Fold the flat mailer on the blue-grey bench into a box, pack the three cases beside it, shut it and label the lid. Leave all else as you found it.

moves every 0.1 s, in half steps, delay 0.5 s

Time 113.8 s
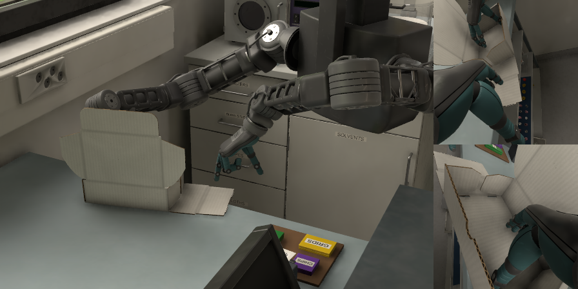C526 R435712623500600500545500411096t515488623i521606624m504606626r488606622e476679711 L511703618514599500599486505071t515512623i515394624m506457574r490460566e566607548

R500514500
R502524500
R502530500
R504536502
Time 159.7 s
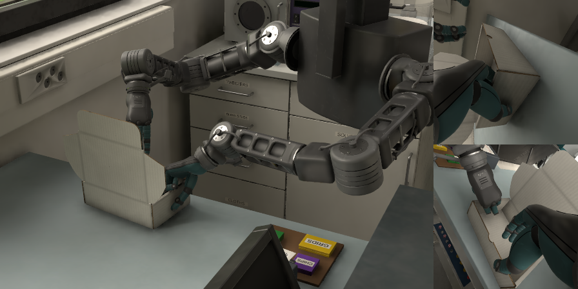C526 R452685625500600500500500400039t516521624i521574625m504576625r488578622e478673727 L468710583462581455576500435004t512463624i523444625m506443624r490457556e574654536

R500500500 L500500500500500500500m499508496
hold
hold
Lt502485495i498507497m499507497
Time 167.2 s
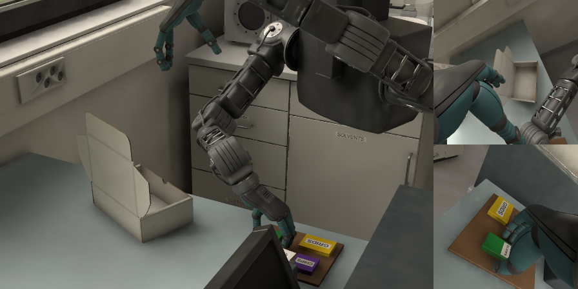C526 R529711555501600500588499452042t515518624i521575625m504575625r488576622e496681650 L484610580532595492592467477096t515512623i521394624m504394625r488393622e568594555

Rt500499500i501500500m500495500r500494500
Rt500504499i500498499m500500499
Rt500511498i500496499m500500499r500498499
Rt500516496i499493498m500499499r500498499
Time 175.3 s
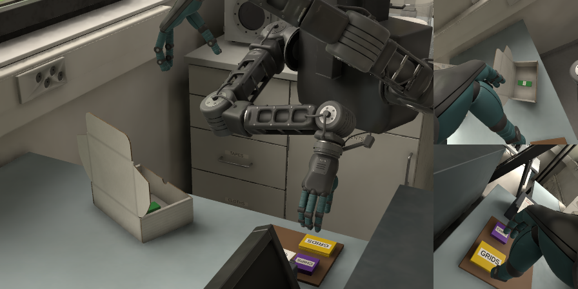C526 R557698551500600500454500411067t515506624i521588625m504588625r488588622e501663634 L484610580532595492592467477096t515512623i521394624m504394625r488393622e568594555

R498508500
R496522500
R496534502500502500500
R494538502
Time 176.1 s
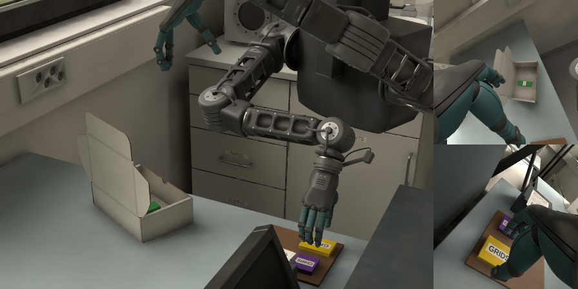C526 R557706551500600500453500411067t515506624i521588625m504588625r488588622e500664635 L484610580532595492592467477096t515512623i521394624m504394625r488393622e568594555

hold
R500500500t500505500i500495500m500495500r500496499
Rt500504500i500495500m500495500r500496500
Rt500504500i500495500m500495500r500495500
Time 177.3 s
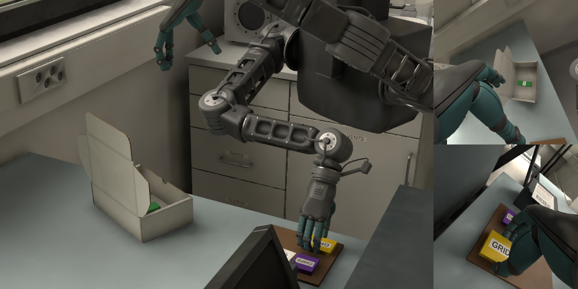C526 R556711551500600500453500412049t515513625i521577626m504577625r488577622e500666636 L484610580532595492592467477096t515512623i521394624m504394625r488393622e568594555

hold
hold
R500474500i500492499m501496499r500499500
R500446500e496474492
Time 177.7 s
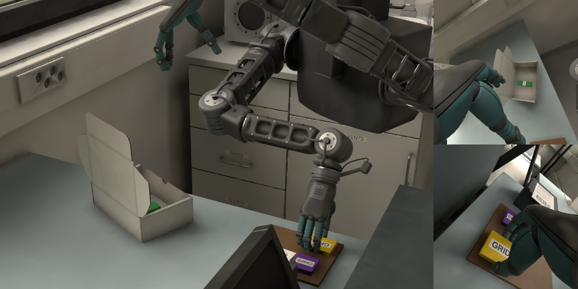C526 R556710551500600500453500412048t516515624i521577625m504577625r487575622e500665636 L484610580532595492592467477096t515512623i521394624m504394625r488393622e568594555

R498416498t501513498i500491499m500495499r500499500e491456488
R492400500t501507499i500494499m500495499e481424487
R471410512500504500500t499498502i500499501m500497501r500496500e464416502
R469448514t499497502i500499501m500497501r500496500e474452507
Rt499499502i500499501m500497501r500496500
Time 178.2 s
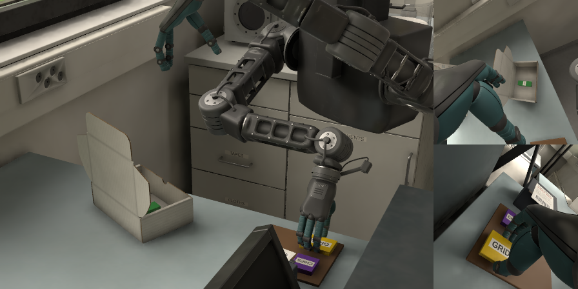C526 R556705551500600500453500412032t515525623i521570624m504574625r488573621e499663635 L484610580532595492592467477096t515512623i521394624m504394625r488393622e568594555

Rt500503500i500496500m500495500r500496500
Rt500504500i500496500m500495500r500496500
Rt500505500i500496500m500495500r500496500
Ri500496500m500495500r500496500
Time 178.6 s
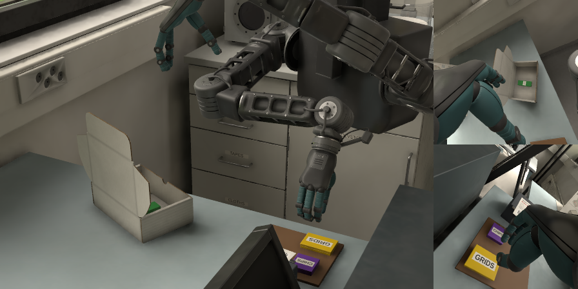C526 R552688553500600499451499413025t515528623i521567625m504570625r488571621e494649634 L484610580532595492592467477096t515512623i521394624m504394625r488393622e568594555

Rt500504500i500496500m500495500r500496500
Rt500504500i500496500m500495500r500496500
Rt500504500i500496500m500495500r500496500
Rt500504500i500495500m500495500r500496500
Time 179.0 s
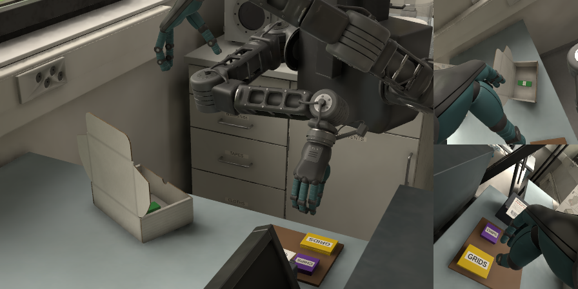C526 R552688553500600500451500413019t515530624i521563625m504564625r488565621e494650634 L484610580532595492592467477096t515512623i521394624m504394625r488393622e568594555

Rt500505500i500495500m500495500r500496500
Rt500505500i500495500m500495500r500496500
Rt500493500i500506500m500509500r500506500
R502506500t500479500i500518500m500519500r500516500e498492500
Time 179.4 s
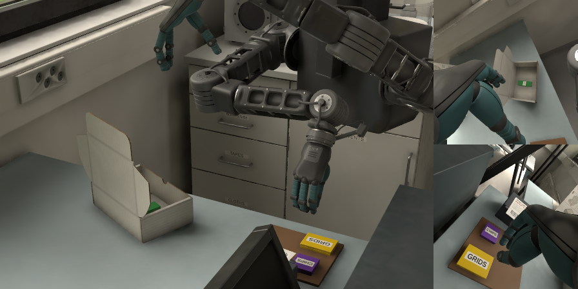C526 R552688553500600500451500413007t515536624i521558625m504557625r488560621e494650634 L484610580532595492592467477096t515512623i521394624m504394625r488393622e568594555

R504514500t500469500i500532500m500531500r500530500e500490498
R506520500t500474499m500522500r500525500
R508526500498500502500t500485499i500517499m500516499
R510528499
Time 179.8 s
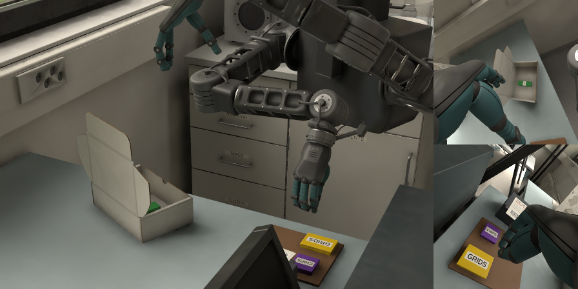C526 R552688553500600500451500413000t515540625i521553626m504552625r488556621e494650634 L484610580532595492592467477096t515512623i521394624m504394625r488393622e568594555

R510528499498498500500m500504500
R508526500
R508526500498500500500
R508528500498500502500
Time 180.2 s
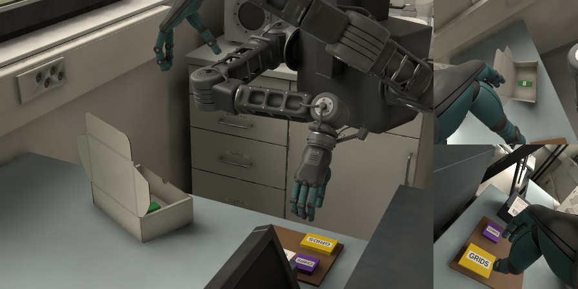C526 R553691553500600500451500413059t515509624i521584626m504583626r488585622e495649634 L484610580532595492592467477096t515512623i521394624m504394625r488393622e568594555

R508528500
R508526498
R508528500e508524502
R506528500498500500500e508532504
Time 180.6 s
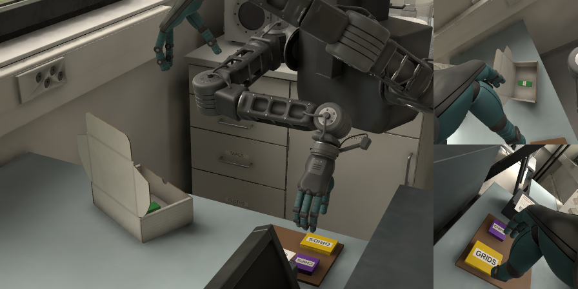C526 R555697553499600498452498412067t515506624i521588625m504588625r488588621e496652634 L484610580532595492592467477096t515512623i521394624m504394625r488393622e568594555

R504528500e506532506
R500528500e504530508
R500528500e506530508
R500524500e506528508
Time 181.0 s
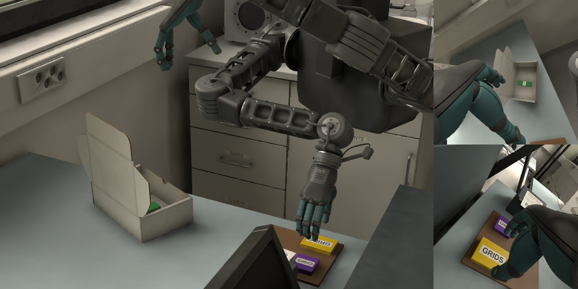C526 R557704553499600498452497412067t515506624i521588625m504588625r488588621e498656633 L484610580532595492592467477096t515512623i521394624m504394625r488393622e568594555

R500516500e506524506
R500508500
hold
Rt500503500i500497500m500499500r500499500
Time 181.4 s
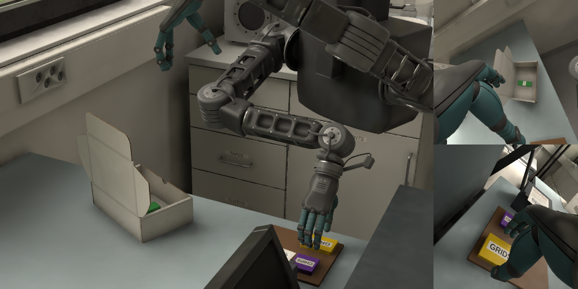C526 R557709552498600497452497412067t515506624i521588625m504588625r488588621e499663635 L484610580532595492592467477096t515512623i521394624m504394625r488393622e568594555

Rt500507500i500494500m500495500r500495500
Ri500494500
Rt500506500i500494500m500495500r500495500
Rt500505500i500495500m500495500r500495500
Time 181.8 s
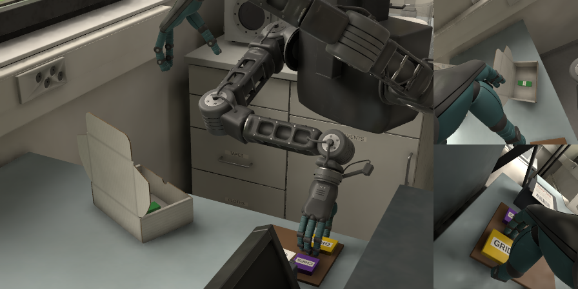C526 R557712552498600497452496412067t515506624i521588625m504588625r488588621e500666636 L484610580532595492592467477096t515512623i521394624m504394625r488393622e568594555

Rt500505500i500495500m500495500r500495500
Ri500495500m500495500r500495500
Rt500499500i500501500m500495500r500495500
Ri500501500m500495500r500495500
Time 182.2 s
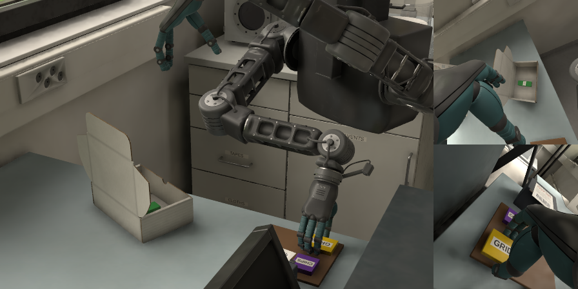C526 R557712552498600497452496412056t515511624i521581625m504584625r488583621e500666636 L484610580532595492592467477096t515512623i521394624m504394625r488393622e568594555

Rm500495500r500501500
Rm500495500
R500502502t500503500i500499500m500499500r500499500
Rt500508500i500497500m500499499r500499500
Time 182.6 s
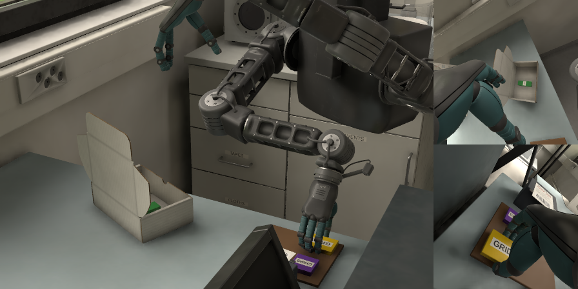C526 R557712552498600497452496412050t515513624i521578625m504578625r488577622e500666636 L484610580532595492592467477096t515512623i521394624m504394625r488393622e568594555

Rt500514499i500494500m500497499
Rt500514499i500494500m500496499r500498500
Rt500514498i500493499m500494499
hold
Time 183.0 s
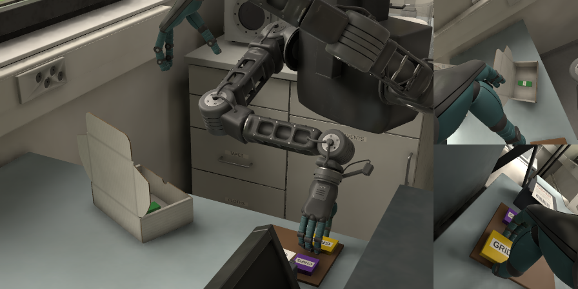C526 R557712552498600497452496412051t515512624i521578625m504576626r488577622e500666636 L484610580532595492592467477096t515512623i521394624m504394625r488393622e568594555

Ri500493499m500494499r500497499
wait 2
R500486500
R500460500
R500426498
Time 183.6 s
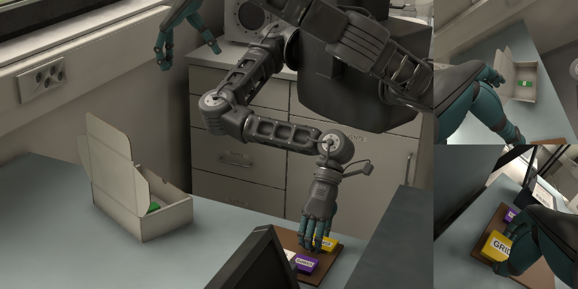C526 R557712552498600497452497412048t516514624i521576625m504576625r487576621e500666636 L484610580532595492592467477096t515512623i521394624m504394625r488393622e568594555

R498400498e493452486
R482398507e475420491
R455410519500504500500e455416511
R426440532500508500500e442450535
R406472541502510500500
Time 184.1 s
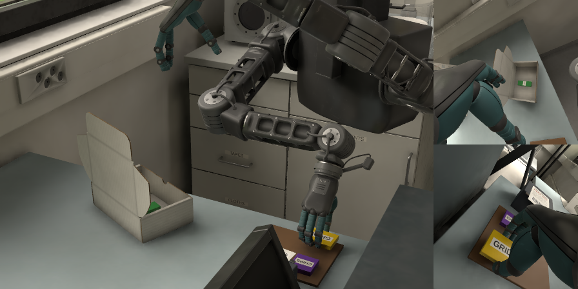C526 R557701552499600497452497412047t516514624i521576625m504576625r487576621e499663635 L484610580532595492592467477096t515512623i521394624m504394625r488393622e568594555

R398494546502510500500
R394500546500510500500
R394500546500510500500
R394500546500510500500e449498581
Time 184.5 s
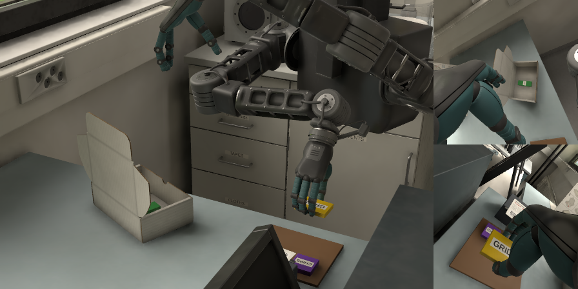C526 R548685556498600496450496414047t516514624i521576625m504576625r487575621e491649637 L484610580532595492592467477096t515512623i521394624m504394625r488393622e568594555

R394500546502510502500e453492583
R394498546502510502500e459494585
R394498544500510500500e467496584
R394500546500510500500e471496588
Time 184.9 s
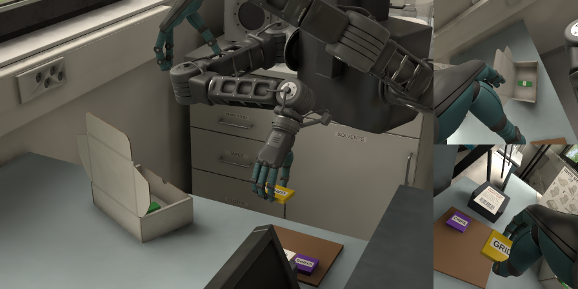C526 R526684566498600497443496418047t516514624i521576625m504576625r487575621e477650654 L484610580532595492592468477096t515512623i521394624m504394625r488393622e568594555

R394500546500510500500e477496587
R396498546502510500500e483496583
R396498546502512500500e488494577
R394500546500512500500e492494577
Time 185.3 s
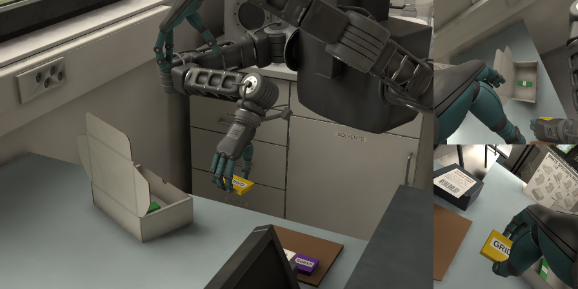C526 R500684577498600497437496423047t516514624i521576625m504576625r487575621e468649672 L484610580532595492592467477096t515512623i521394624m504394625r488393622e568594555

R394500546500510500500
R394498546500510502500
R394498544500510502500
R396498544500510500500
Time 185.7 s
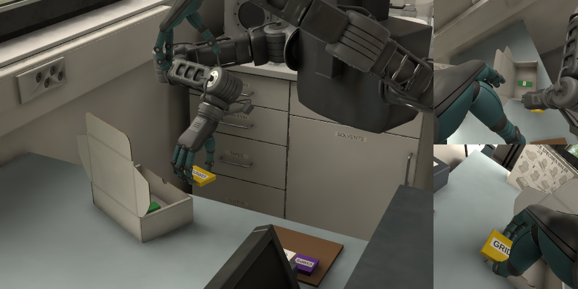C526 R480684586498600498432497427047t516514624i521576625m504576625r487575621e464648690 L484610580532595492592468477096t515512623i521394624m504394625r488393622e568594555

R410520539500508500500t499514498r500499500
R434550530500506500500e506508532
R463582518500504500500e505516520
R486602507
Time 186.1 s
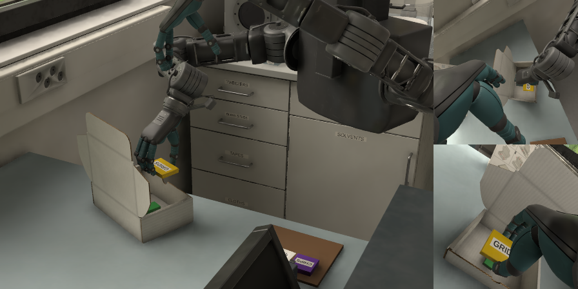C526 R458683596497600498426496433047t516514624i521576625m504576625r487575621e464647704 L484610580532595492592467477096t515512623i521394624m504394625r488393622e568594555

R498600502
R502580500
R500554500
R500532500
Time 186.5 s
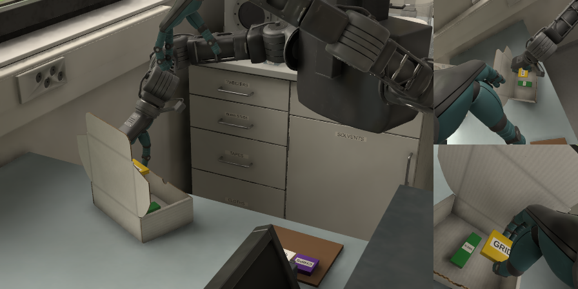C526 R443693603497600498423497436047t515514624i521576625m504576625r487576621e465649711 L484610580532595492592468477096t515512623i521394624m504394625r488393622e568594555

R500516498
R500510500
hold
hold
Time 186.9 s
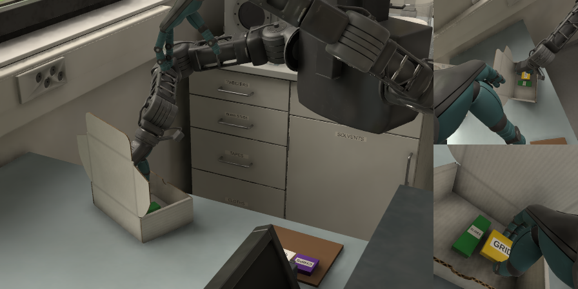C526 R442711603497600498423497436047t515514624i521576625m504576625r487576621e467656711 L484610580532595492592467477096t515512623i521394624m504394625r488393622e568594555

R500500500
hold
hold
hold
Rt500512499i500495499m501496499
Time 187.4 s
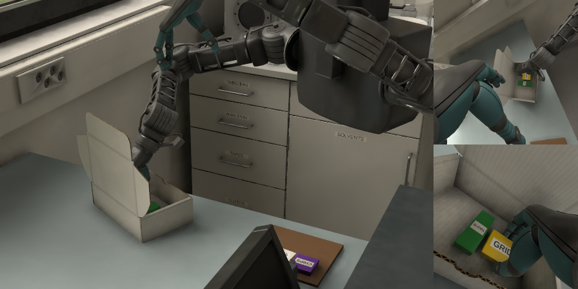C526 R442712603497600498423497436047t515514624i521576625m504576625r487576621e467656711 L484610580532595492592467477096t515512623i521394624m504394625r488393622e568594555

Rt500504500i500498500m500498500r500499500
Rt500499500i500501500m500501500r500501500
Rt500497500i500503500m500503500r500503500
Rt500495500i500505500m500505500r500505500
Rt500493500i500508500m500509500r500508500
Ri500506500m500507500r500507500
Rt500496500m500504500
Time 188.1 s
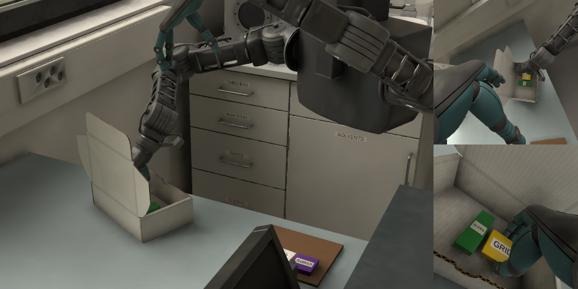C526 R442712603497600498423497436049t515512624i521577625m504576626r487576621e467657711 L484610580532595492592467477096t515512623i521394624m504394625r488393622e568594555

R500498500t500499500
R500484500t500501500
R500468500t500501500i500503500m500502500r500503500
R500452500
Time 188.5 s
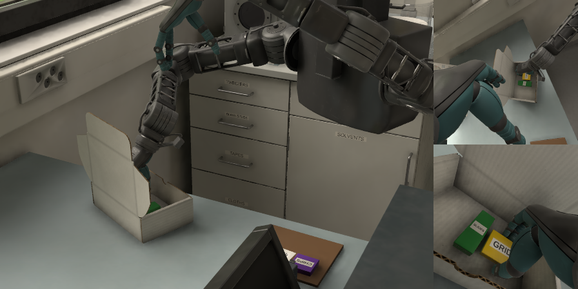C526 R442712603497600498423497436061t515507624i521583625m504584626r487583622e467657711 L484610580532595492592467477096t515512623i521394624m504394625r488393622e568594555

R500440500
R502420498
R508406494500496500500
R537424476500480500500e493472484
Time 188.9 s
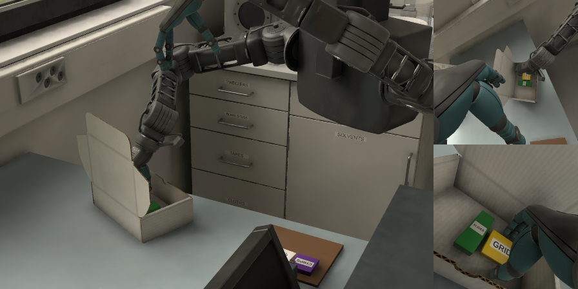C526 R442710603497600498423497436065t515506624i521585625m504586626r487586621e467655711 L484610580532595492592467477096t515512623i521394624m504394625r488393622e568594555

R567458454500464500500e493480476
R587484443502454500500
R593494439502450500500
R593500439500450500500
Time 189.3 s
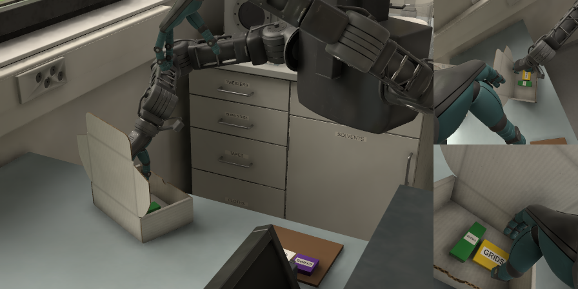C526 R443693603497600498424496435067t515506624i521588625m504587626r487588621e465651711 L484610580532595492592467477096t515512623i521394624m504394625r488393622e568594555

R591502439500450498500
R591500439502450498500
R591498439502450500500e502500438
R593500439500452500500e506498432
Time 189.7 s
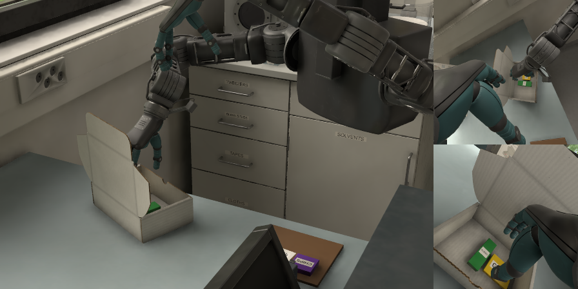C526 R457687593497600498443497418067t515506624i521588625m504587626r487588621e464648704 L484610580532595492592467477096t515512623i521394624m504394625r488393622e568594555

R593502441500452498500
R591500441500450498500
R591498439500450500500
R591500439500450500500
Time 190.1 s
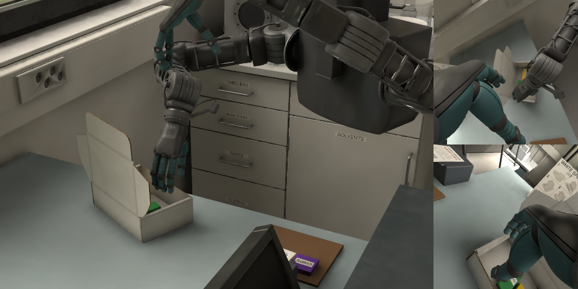C526 R477687580498600498478498403067t515506624i521588625m504587626r487588621e464650691 L484610580532595492592467477096t515512623i521394624m504394625r488393622e568594555

R593500439500452500500
R593500441500452500500e539502414
R591500441502450500500e547496411
R591500441502450500500
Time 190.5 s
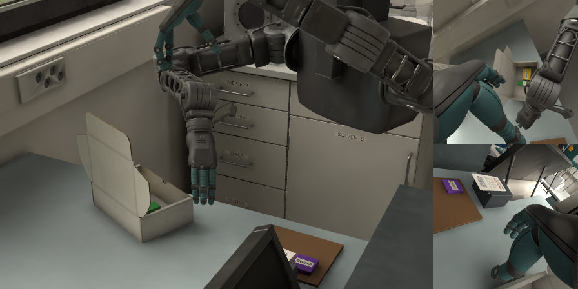C526 R497687567499600498515499401067t515506624i521588625m504587626r487588621e467651675 L484610580532595492592467477096t515512623i521394624m504394625r488393622e568594555

R591500439500450500500
R593502439500450500500e579490407
R591506441500452500500e581466415
R573532452500460500500e574466432
